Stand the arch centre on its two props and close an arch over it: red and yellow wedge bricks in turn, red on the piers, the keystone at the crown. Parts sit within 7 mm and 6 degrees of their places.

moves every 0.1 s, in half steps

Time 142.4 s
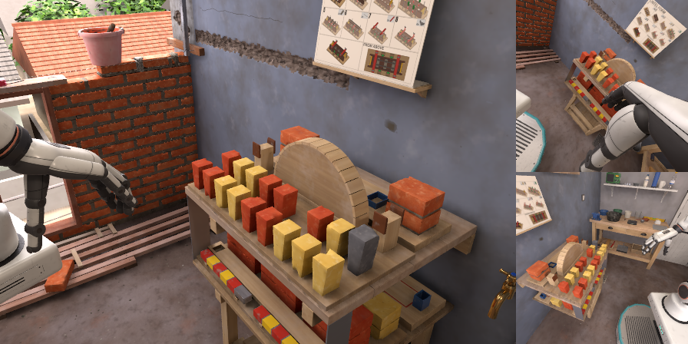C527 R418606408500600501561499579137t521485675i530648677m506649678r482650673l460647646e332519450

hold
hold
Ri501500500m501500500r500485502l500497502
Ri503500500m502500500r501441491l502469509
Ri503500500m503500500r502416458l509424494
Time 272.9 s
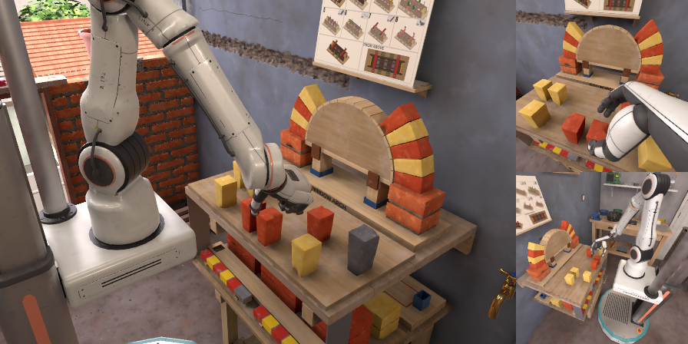C527 R509641478471586542582499558068t521522677i533611678m509611678r486557594l469556584e443507443

R502544502
R500552502t500503500i500497500m500496500
R500546500t500509500i500491500m500491500
R500534500t500512500i500488500m500487500
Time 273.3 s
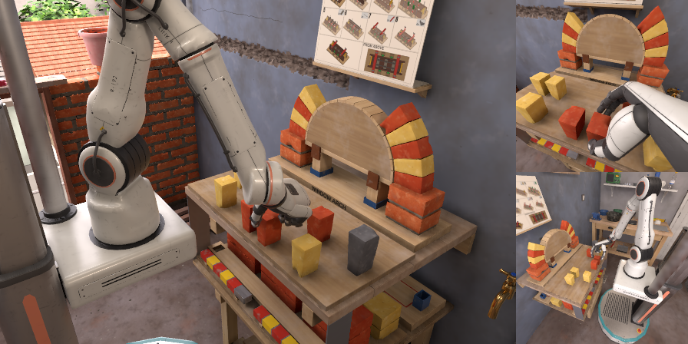C527 R509651479471586542582499558062t521525677i533608678m509607678r486557594l469556584e453510441

R500516498t500511500i500493500m500494500
R500506498t500499500i500499500
Rt500514497i499493498m499493497r500501498l501500499
Rt502528493i499485497m499485495r500500496l501501496
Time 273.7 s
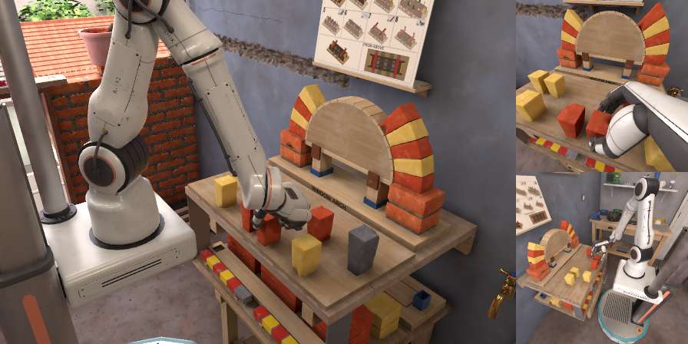C527 R509653479471586542582499558052t522529677i533602678m509602678r486557593l470556584e455511440

Rt503540488i498481495m499481493r500500496
Rr500500496l501501496
R502498498t503540488i498480495m499480493r500500496l501501497
R504482503r500500496l500501497
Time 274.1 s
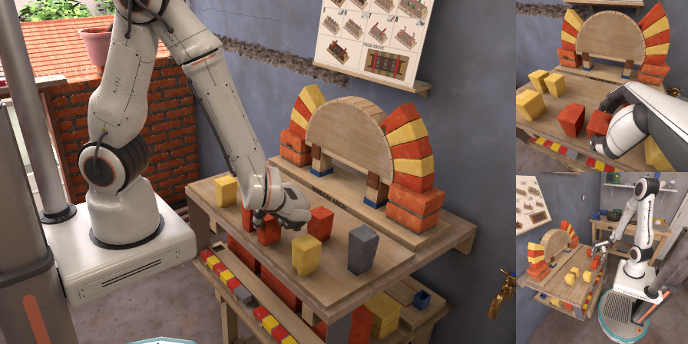C527 R509653479472586542582499558050t521530677i533601678m509601678r486557588l470557579e455511440

R507460507498498500500r500501496l500500497
R515436517496498497500t503537490i498481496m499481494r500501496l500501497
R525420529495496497500t503535490i498482496m499482494r500501496l500501497
R529414540494496499500t503533491i498483496m500483495r499501496l500501497
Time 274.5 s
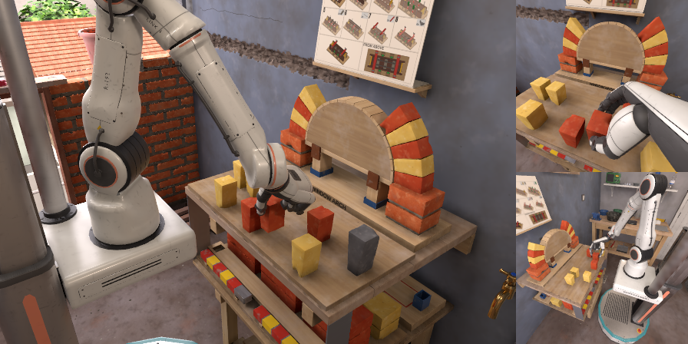C527 R511641483472588539581500559050t521530677i533601678m509601678r486558583l470559575e443507445

R533414549492496498500t503531492i499484496m500484495r499501497l500501497
R534420554493494496500t503530492r499502498
R537422560493494496500t503529493i499485497m499485496
R536426562491496496500i498486497r500502499
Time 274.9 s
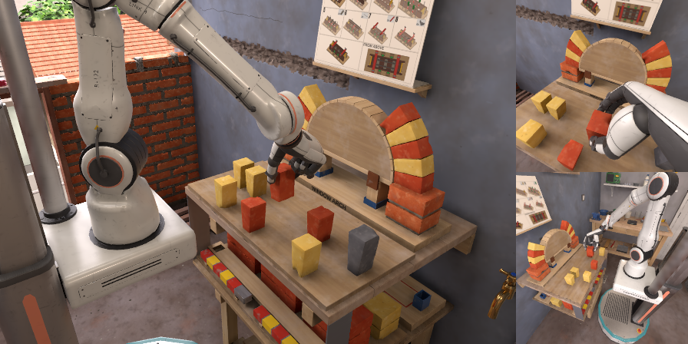C527 R518624494472591531578503562050t521530677i534601678m509601678r486560580l469560572e431505448

R535426568491496494500m499485495r500502499
R533430570491494492500
R534430574491494492500
R533432578491496492500
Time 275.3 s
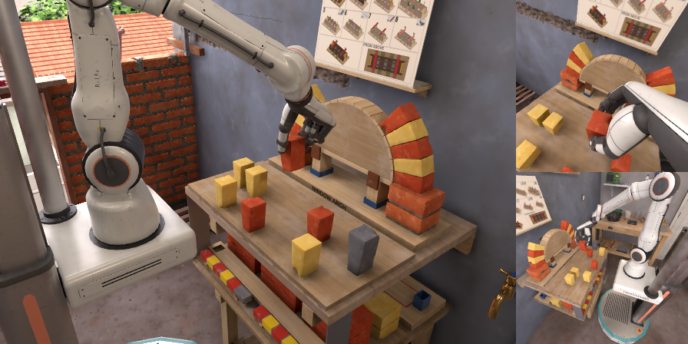C527 R525609509475594522576505565050t521530677i533601678m509601678r486561579l469560572e429505449

R531434580489496492500
R530436586490496490500
R530440586490498490500
R527442587490498490500
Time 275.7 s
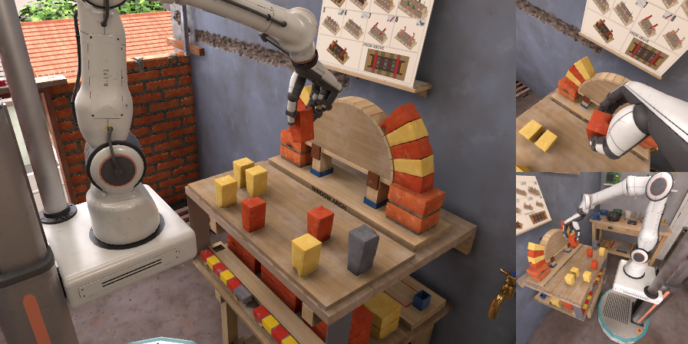C527 R532596527480597512574507567050t521530677i533601678m509601678r486561579l469560572e433505452

R525444591492498488500
R525448591492500488500
R524452593490500488500
R522458596491502486500
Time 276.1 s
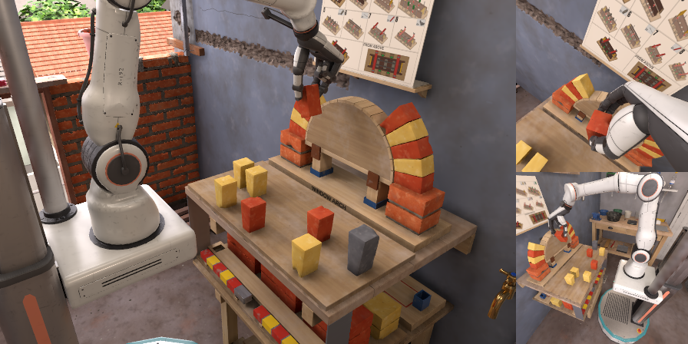C527 R538585547488599503574507567050t521530677i533601678m509601678r486561579l469560572e441507459

R521464598489504484500
R524476596489504482500
R526488593489504482500
R527504587487506481500t502530492i499485496
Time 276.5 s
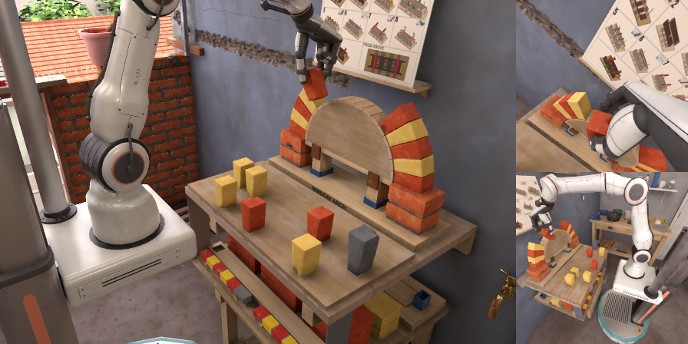C527 R543580568500600493577505564050t522530677i533601678m509601678r486561579l469560572e449512473

R525516580487508481500
R522526566489508484500
R519530549493506486500t502532492i498484497m500484495
R513528527496504491500t502534491i498483496m500483494
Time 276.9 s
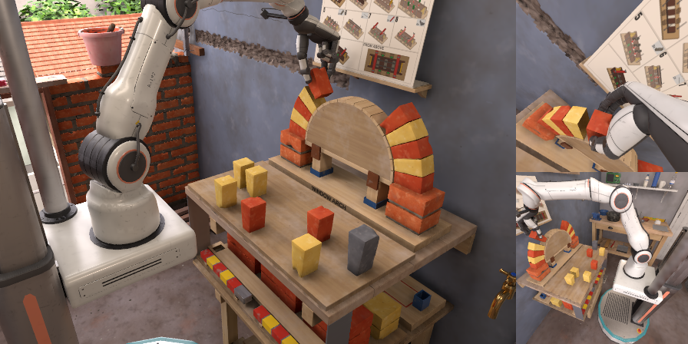C527 R549585583510598484581501559050t522530677i533601678m509601678r486561579l469560572e455520487

R506520511
R502510498
R501504494500500498500t502533491
hold
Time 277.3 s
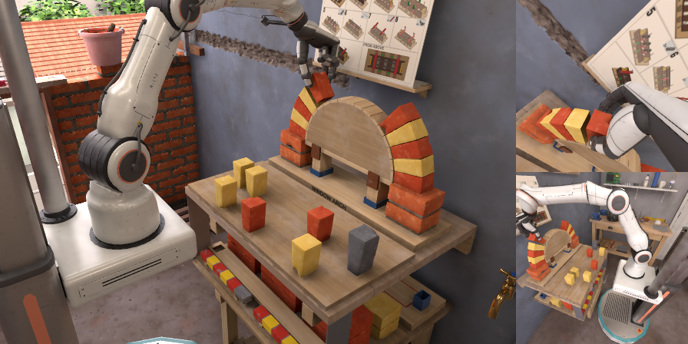C527 R550588584512598483582500558050t522530677i533601678m510601678r486561579l469560572e456521489

hold
hold
R500498498
hold
R500508498
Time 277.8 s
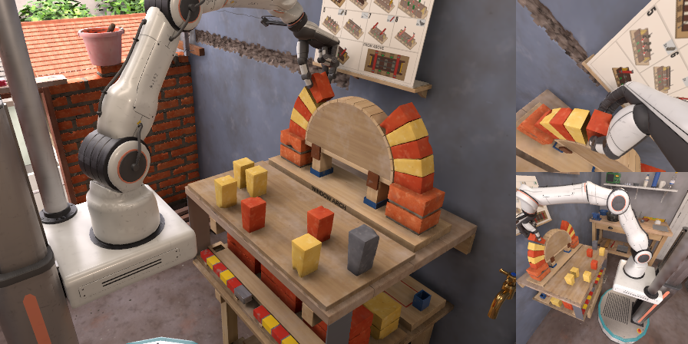C527 R550588584512598483582500558050t522530677i533601678m510601678r486561579l469560572e456521489

R500516498
R502518498
R502512498
R500508498
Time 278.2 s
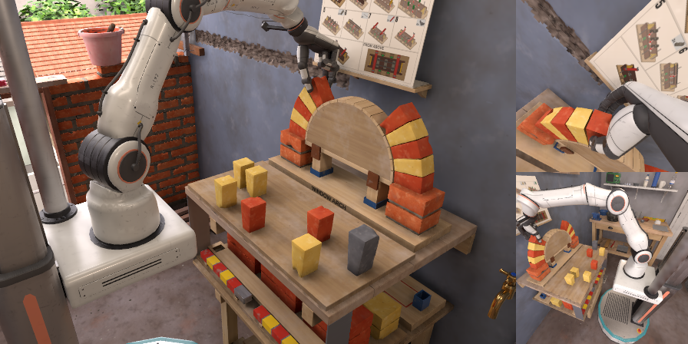C527 R550592585512598483582500558050t522530677i533601678m510601678r486561579l469560572e456522489

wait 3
R501502496t501517497i499492499m499491498
R501504496t501500500i500499500m500499500
Rt500499500i500501500m500501500
Rt500499500i500502500m500502500
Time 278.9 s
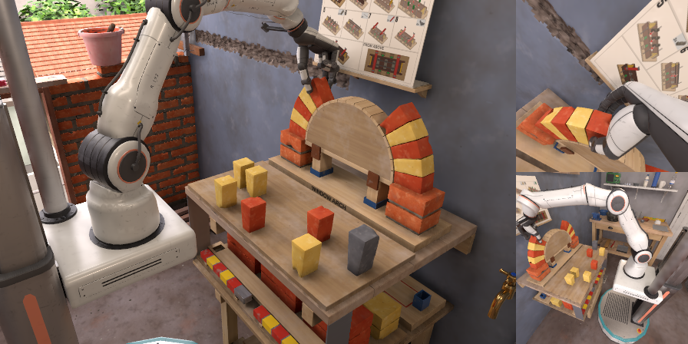C527 R550592585512598483582500558053t521528677i534602678m510602678r486561579l469560572e456522489

Rt500499500i500502500m500502500
R498496500t500498500i500503500m500503500
R493478507t500492500i500508500m500508500r500498505l501498504
R485462515502498498500t500494500i500507500l500498504
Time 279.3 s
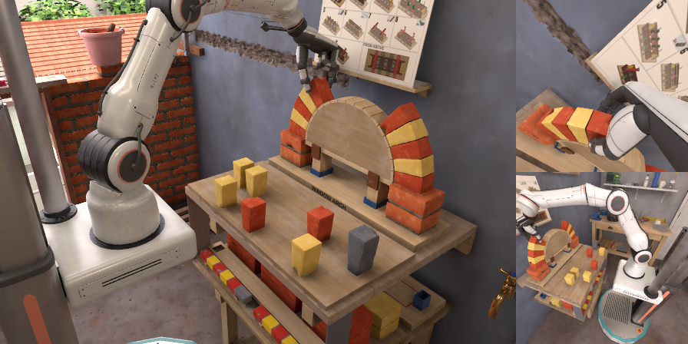C527 R550591586512598483582500558061t521525677i534607678m510607678r486560580l469559573e456522490

R473458523505498497500i500504500r500497510l501497508
R460464527507498495500l500499505
R441480519507500495500t500501500r500500505l500500504
R427498506507500497500r500500503l500500502
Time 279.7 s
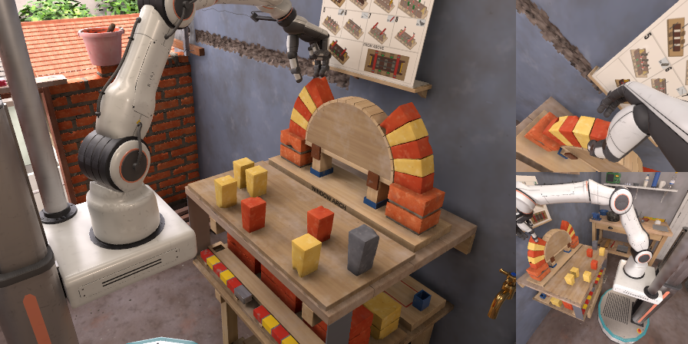C527 R541584591515598487581495559069t521521677i534611678m509612679r486558590l469557580e451519488

R412518491504500499500r500500503l501500502
R405534477502500500500l501500502
R405548467502502502500r500499502l501500502
R410558460l500499502
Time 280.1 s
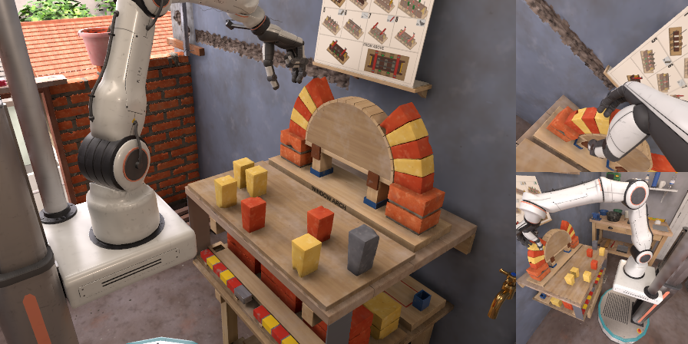C527 R521591588517598490581492558068t521522677i534611678m509612679r486557593l470557583e441512479

R422566454499502504500
R433570450l500499501
R441576447
R445580446499500504500
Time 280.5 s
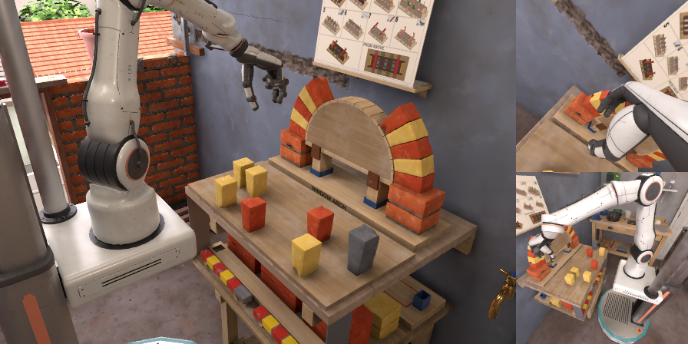C527 R506606577516598490582493557068t521522677i534611678m509612679r486557594l469555584e434508471

R450582443499500506500
R455582442499500506500
R455586440498500508500
R456582444498500508500
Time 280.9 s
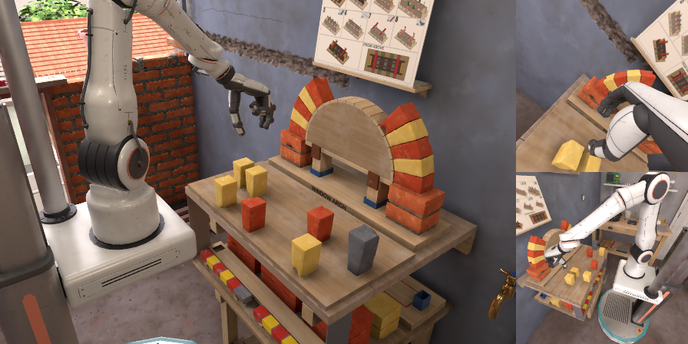C527 R495624565513599490582495557068t521522677i534611678m509612679r486557594l469555585e432507466

R465574452498500508500
R473564462498498508500
R484546476
R493530486
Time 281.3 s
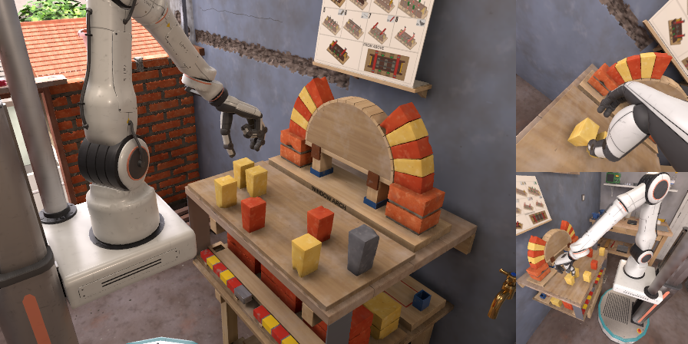C527 R488638557509599489581499558068t521522677i534611678m509612679r486557594l469555585e432507466

R499514494
R501506496
hold
hold
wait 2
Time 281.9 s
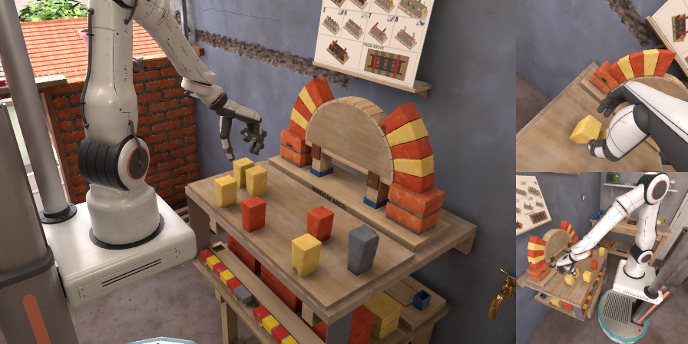C527 R488640557508599489582500558068t521522677i534611678m509612679r486557594l469555585e432507467

hold
R502500500
hold
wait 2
R500516498502502502500
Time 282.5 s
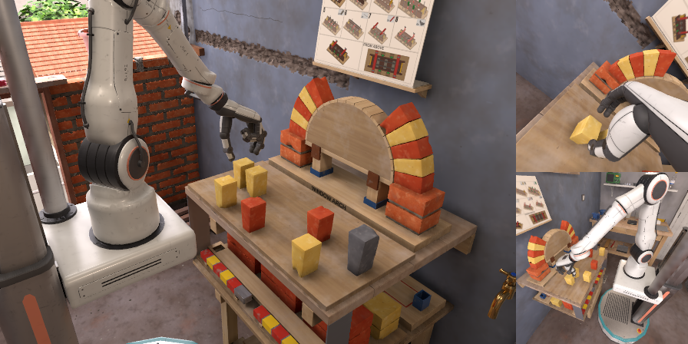C527 R488640557508599489582500558068t521522677i534611678m509612679r486557594l469555585e432507467

R502532498
R502546498
R500552498t500503500i500497500m499496499
R500546498t500509500i500491500m499490499
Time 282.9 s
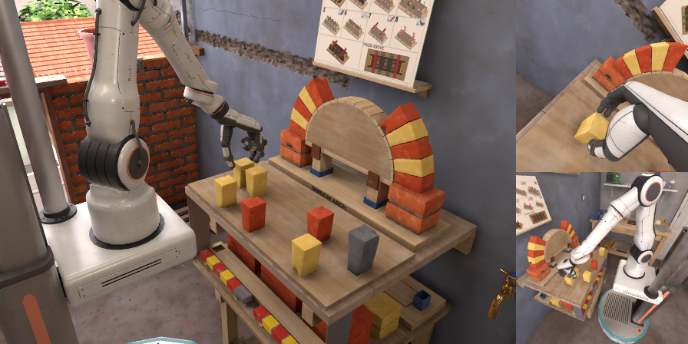C527 R488649557507599489582500557067t521523677i534610678m509611678r486557594l469555585e435509474

R500532498t500512500i500488500m500487500
R500516498t500501500i500498500m500498500
Rt501509498i499497499m500497499r500501498l501500499
Rt502525494i499490497m499491496r500500496l501501496
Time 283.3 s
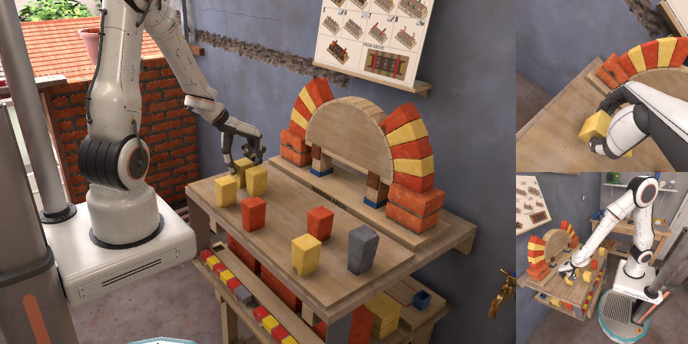C527 R488653557507599489582500557054t521529677i533604678m509604678r486557593l470555584e436511477

Rt504538489i498482496m499483494r500500496
Rr500500496l501501496
Rt504538489i498480495m500481494r500500496l501501497
Rr500500496l501501497
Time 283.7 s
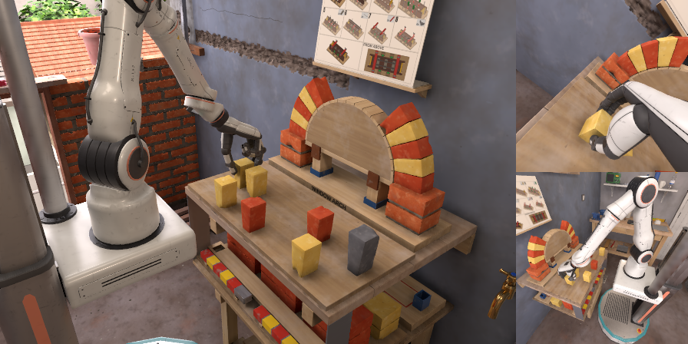C527 R488653557507599489582500557050t522532676i533603678m508603677r486557588l470557579e436511477

Rt503537489r500501496l500501497
R502488498r500501496l500501497
R504468501
R511444504501502496500t503538489i498480496r499501496l500501497
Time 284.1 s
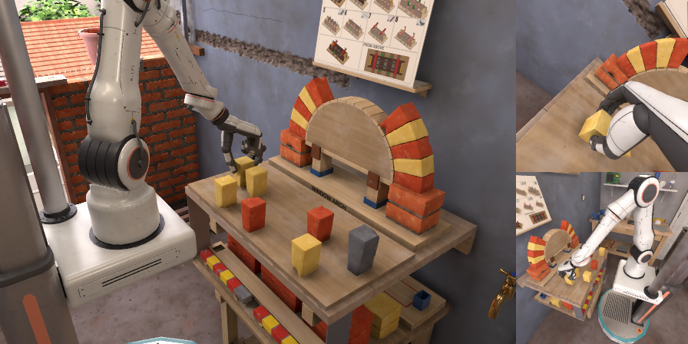C527 R489651557507599489582500557050t521532676i533602678m509602677r486558583l470558575e435510475

R523422509500502492500
R533408511498502489500
R540402514496504489500r500502498l500501498
R544406515494504489500t503537489i498481495m499482494
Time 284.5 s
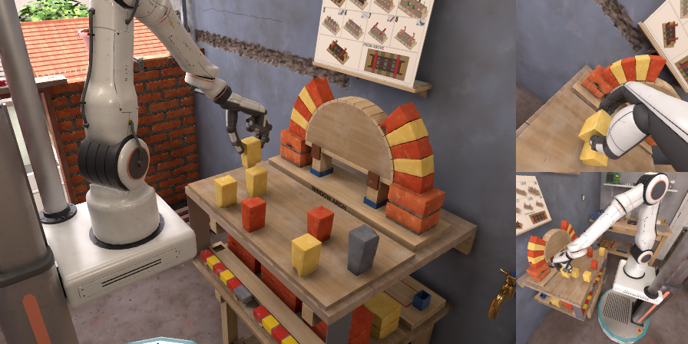C527 R495632560514598488583495555050t521531676i533602678m509602677r486559580l469559573e432507467

R548408514494504489500
R553410513492504490500t503536490i498482496m499483495r499502499
R555410511490504490500
R557410509490504490500
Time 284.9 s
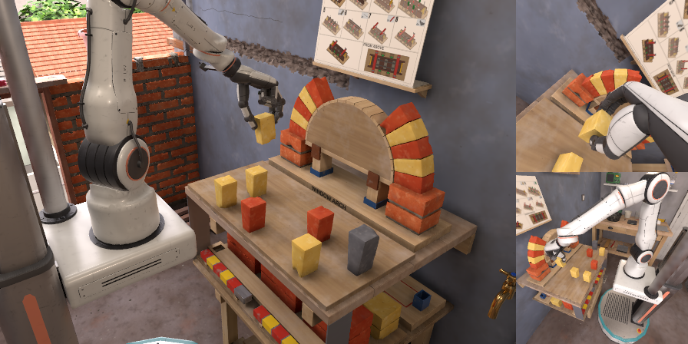C527 R506612562521596482584492553050t521531676i533602678m509602677r485561579l469560572e432507466

R560414506487504491500
R564414507485502491500
R564414507484502491500t503535491
R566418507484502489500
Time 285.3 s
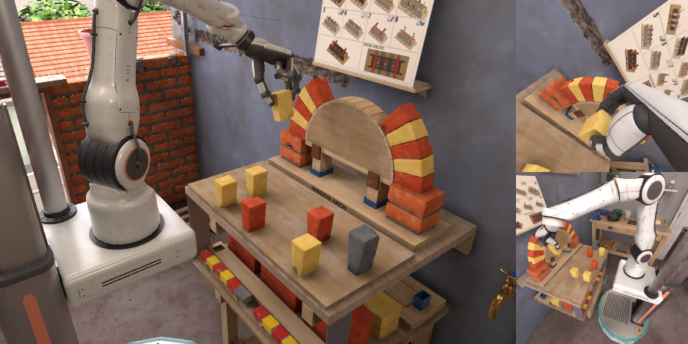C527 R520594563525592471585493552050t521531676i533602678m509602678r485561579l469560572e435508470

R568422507482502488500t503534491
R573432513482500488500m499484495
R579446522482496490500i499483496
R580468530481496492500
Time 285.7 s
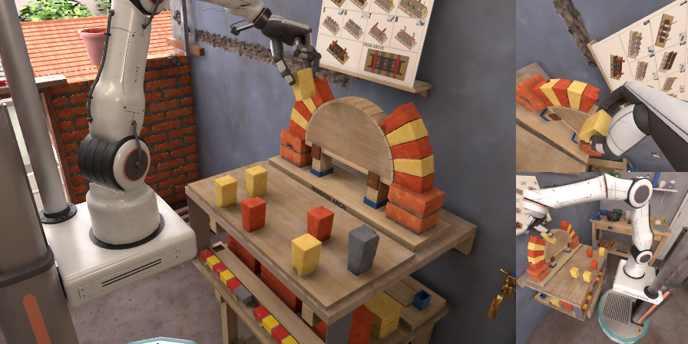C527 R536579566531586459584494553050t522531677i533602678m508602678r485561579l469560572e442513480

R582486537481496492500
R576502540485494495500
R564510535489494496500
R546514525493496496500t502533491
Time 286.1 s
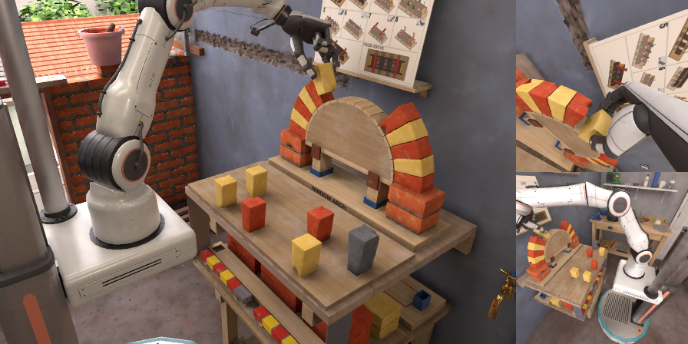C527 R552578574534579450583500556050t522531677i534602678m508602678r485561579l469560572e452523494

R525514515496496497500
R511510508498498498500
R502504502
hold
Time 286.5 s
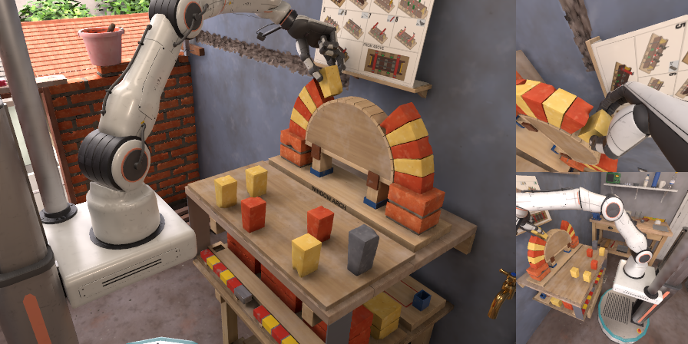C527 R556581577535578448582501557050t522531676i534602678m508602678r485561579l469560572e455527498

hold
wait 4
R499498496
hold
hold
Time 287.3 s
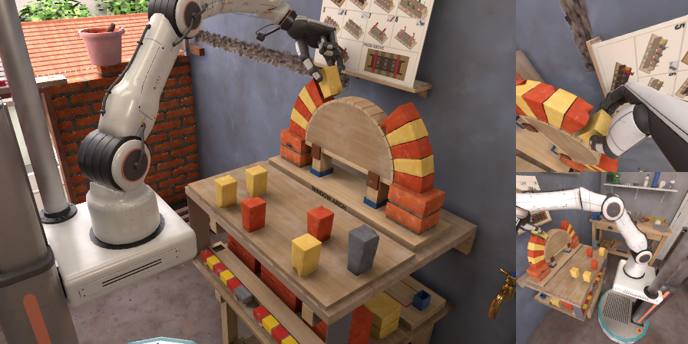C527 R555581577536578449582500557050t522531676i534602678m508602678r485561579l469560572e455527498

R499496496
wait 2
R498508500
R496518501
R496520501
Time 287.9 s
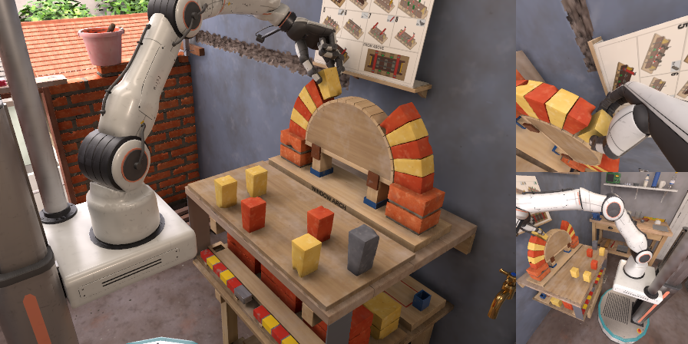C527 R555583577536578449582500557050t522531677i534602678m508602678r485561579l469560572e455527498

R498514500
R498508498498500500500
R498504498
hold
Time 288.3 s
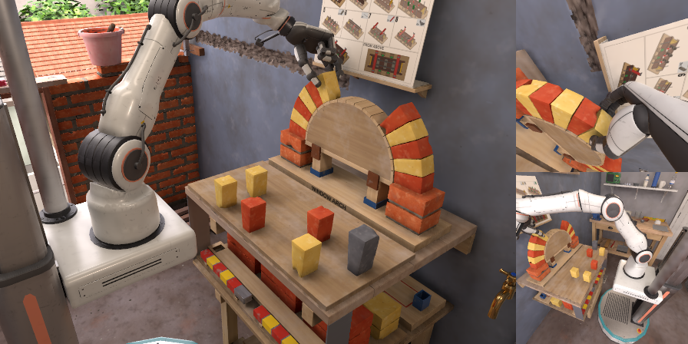C527 R555586577536577448582501557050t521531676i534602678m508602678r485561579l469560572e455527499

hold
R501502496t501517497i499491499m500492498
Rt500499500i500499500m500499500
Ri500501500m500501500
Rt500499500i500502500m500502500
Rt500499500i500503500m500502500
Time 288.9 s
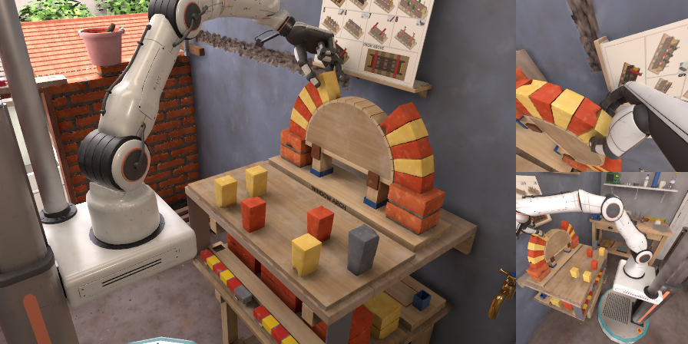C527 R555586577536577448582501557055t521528677i534604678m509604678r485561579l469560572e455527499

R498496498t500498500i500503500m500503500
R493480507502498498500t500492500i500508500m500508500r500498505l501498505
R482464517t500493500i500505500m500507500l500498504
R470458518501498494500t500496500m500504500r500497510l501497508
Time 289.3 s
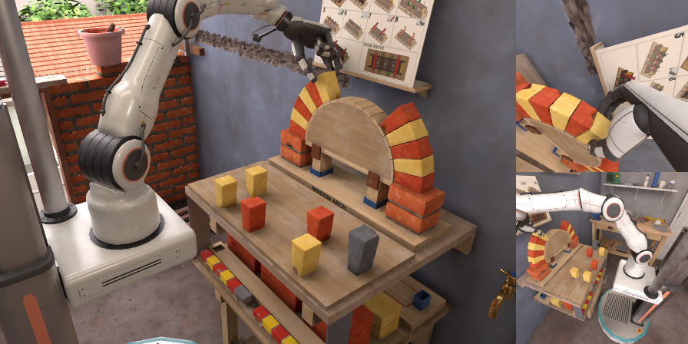C527 R552581580537577449582499558069t521522677i534611678m509612678r485559584l469558576e454527499

R458462514502496492500r500499506l500499505
R438474504502496492500r500500505l500501504
R421488488499498494500r500500503l501500502
R409510474496500497500r500500503l501500502
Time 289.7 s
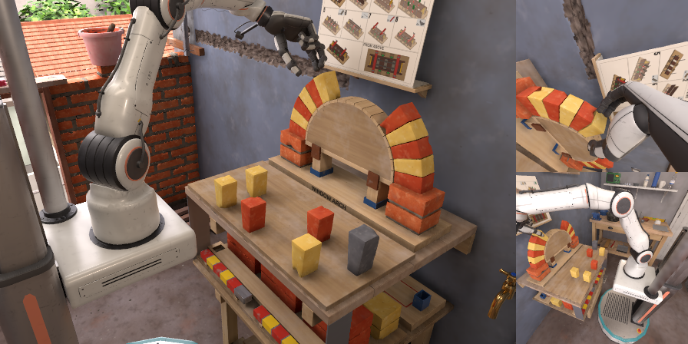C527 R538577580543575450580494560069t521522677i534611678m509612678r486558591l469557581e446521495

R404524462494502499500r500500503
R407538453494502501500r500499502l500499502
R413550448493502503500r500499502
R422560442495504503500l501499501
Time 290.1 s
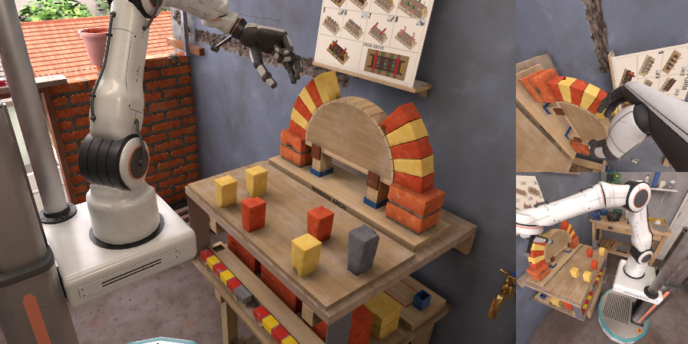C527 R519585570543573447580495560069t521522677i534611678m509612678r486557593l469556584e437514485

R429566439495504503500l501499501
R433570438495504503500
R437572438495502503500
R439574437495502503500
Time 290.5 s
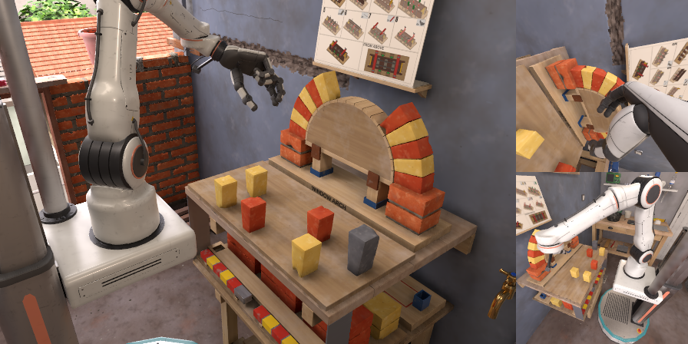C527 R504600558543572445581497559069t521522677i534611678m509612678r486557594l470555584e432510478

R440574435
R442574435495502503500
R444574436
R444574436
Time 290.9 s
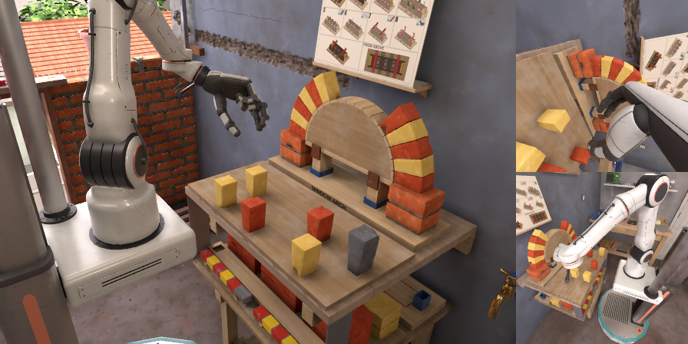C527 R491616544542571444581498559069t521522677i534611678m509612678r486557594l470555584e429509473

R442574435
R444574436
R449572441
R455566448
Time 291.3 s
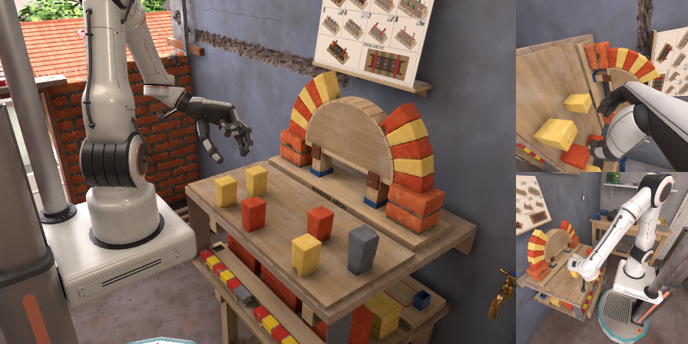C527 R479631531543571444581498559069t521522677i534611678m509612678r486557594l470555584e426508472

R464558458
R477544471
R489528485500502502500
R497514493
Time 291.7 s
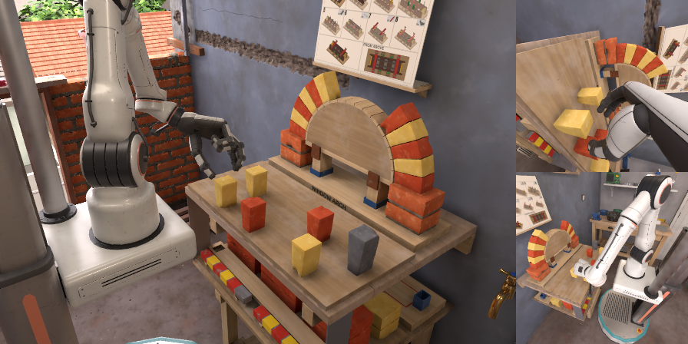C527 R475640526542571443581499558068t521522677i534611678m509612678r486557594l470555584e424509476

R501508496
hold
hold
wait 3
R502500500
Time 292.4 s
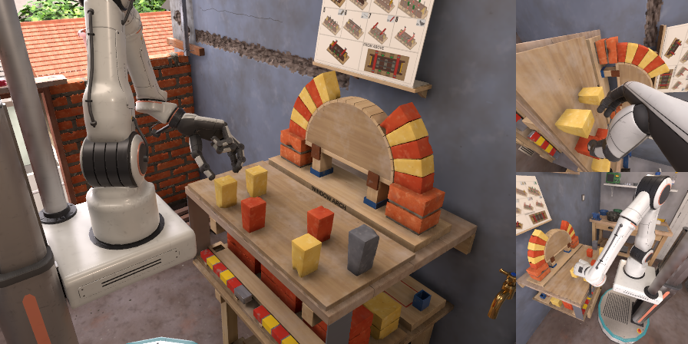C527 R475640526542571443581499558068t521522677i534611678m509612678r486557594l470555584e424510476

hold
hold
hold
R502516498
R502534500498502502500
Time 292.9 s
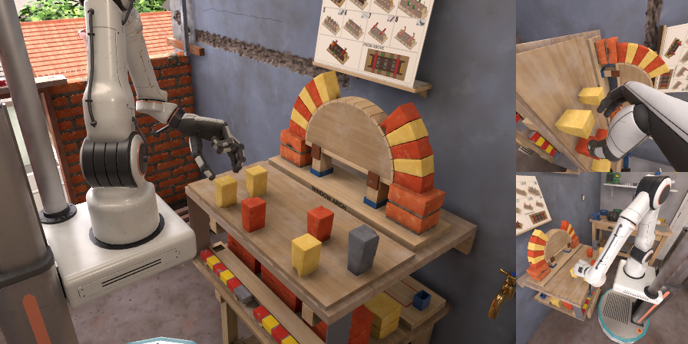C527 R475641526541571443581499558068t521522677i534611678m509612678r486557594l470555584e424510477

R502548500
R502552500t500503500i500497500m500497500
R502546498t500509500i500491500m500492500
R502534498t500512500i500488500m500488500
